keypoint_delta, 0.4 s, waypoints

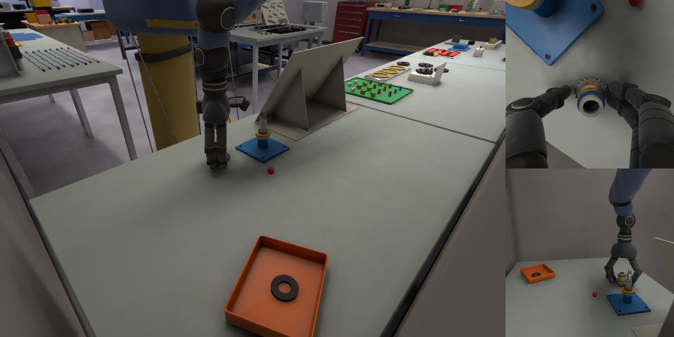R -92 398 676, 0 100 0, 0 0 -100, 65, tips 0 -44 177, 15 43 178, -15 43 178. Base. Camera 425, 0 55 83, 100 0 0

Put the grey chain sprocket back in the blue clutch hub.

R500500499500501485500501517t500509500i500492500m500492500 B500500500
